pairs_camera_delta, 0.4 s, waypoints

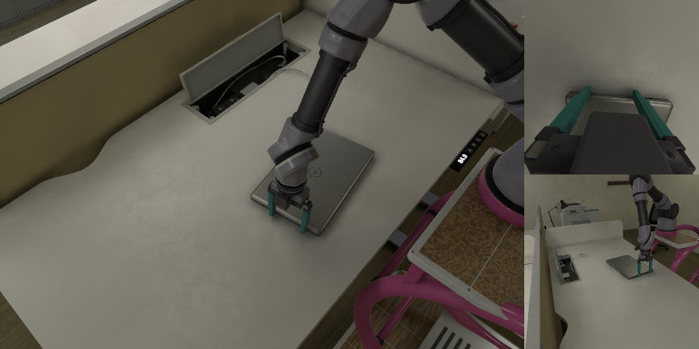R 64 112 1055, 0 64 77, -83 -43 36, 80. Camera 922, -2 -62 -79

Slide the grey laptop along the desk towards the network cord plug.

position x=+19 y=-29 z=+23 rotation rx=+1.6 ry=-0.7 rz=-2.7
